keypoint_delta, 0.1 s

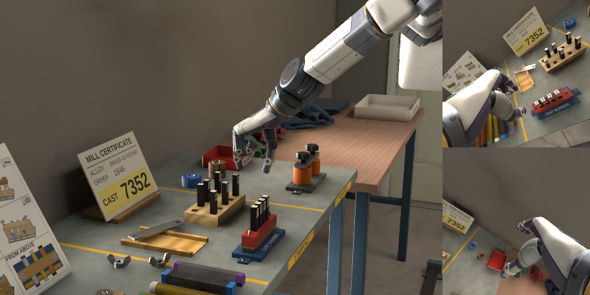R 9 38 1841, 0 100 0, -91 0 40, 96, tips 15 -12 123, 21 106 124, 4 106 125, -13 107 122, -28 104 102. L 65 404 1325, -2 100 1, 93 3 -38, 27, tips 15 -18 125, 15 -77 126, 6 -43 74, -10 -41 66, -22 -40 59. Camera 1460, 0 27 96, 100 0 0

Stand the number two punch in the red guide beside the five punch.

R500500500 L497496494504500498496500502t500501500i500500500m500500500r500500500l501501501
